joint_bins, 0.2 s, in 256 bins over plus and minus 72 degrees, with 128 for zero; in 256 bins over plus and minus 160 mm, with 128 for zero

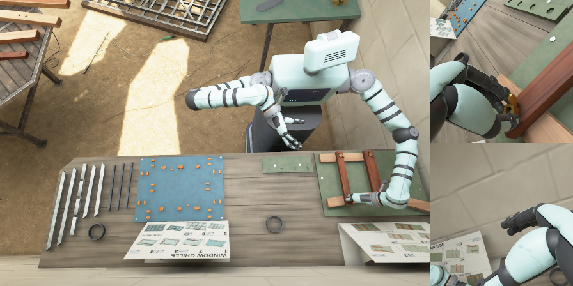R joints 75 90 -16 138 -114 66 -70, 376 -117 1336, 23 91 -35, 97 -25 -1, 81, tips 13 -10 103, 18 89 104, 3 90 105. L joints 69 52 -57 66 140 -89 -46, 557 212 935, -2 0 -100, 5 100 0, 8, tips 13 -28 104, 21 -49 106, 5 -48 105. Torso joints 263. Base. Camera 707 -389 2136, -36 -4 -93, 1 100 -5

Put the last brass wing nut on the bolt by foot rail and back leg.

128 128 128 128 128 128 128 255 128 128 128 128 128 128 128 128 128 135 115 127 105 143 94 109 0 128 128 128 128 128 128 128 128 128 128 128 128 128
